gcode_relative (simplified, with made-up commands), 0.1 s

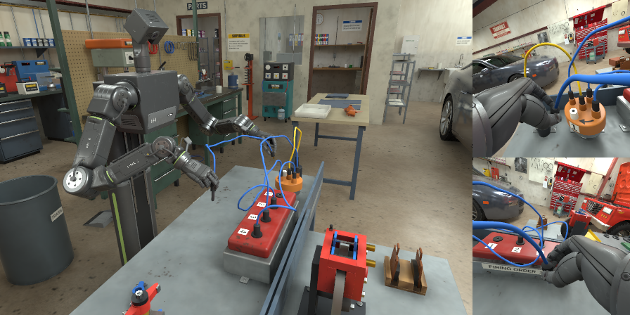R 466 -222 218, 25 43 -87, 94 -33 11, 10, tips 12 27 104, 19 50 105, 5 50 104, -8 36 47, -18 35 43. L 541 227 196, 44 -34 -83, -87 -40 -29, 5, tips 13 -26 104, 13 -50 105, 5 -38 53, -9 -35 47, -18 -35 43. Base. Camera 892 -1021 647, -37 86 -35, 92 38 -2

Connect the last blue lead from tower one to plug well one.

T1 G91 G1 X3.2 Y0.7 Z1.0 A2.6 B2.5 C0.5 S0.0
T2 G91 G1 X11.9 Y-5.3 Z-1.6 A-2.8 B1.7 C-0.4 S0.0
